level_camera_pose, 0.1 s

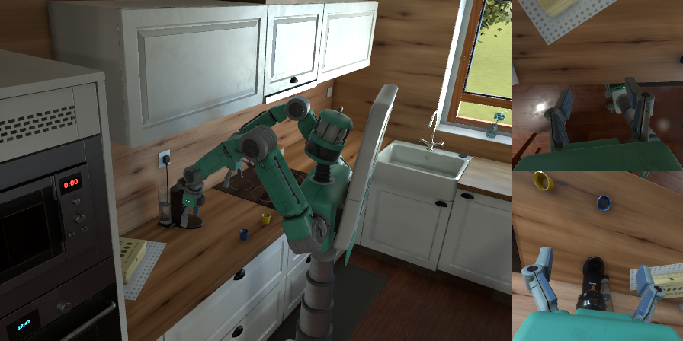R -72 918 1972, -4 100 2, -49 0 -87, 116. L -228 895 1559, -14 98 12, 39 -6 92, 81. Base. Camera 1211, 2 39 92, 100 -4 0
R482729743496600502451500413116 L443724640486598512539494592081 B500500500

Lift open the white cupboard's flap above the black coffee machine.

R484732745492600504440499420116 L439721644475594525542488590060
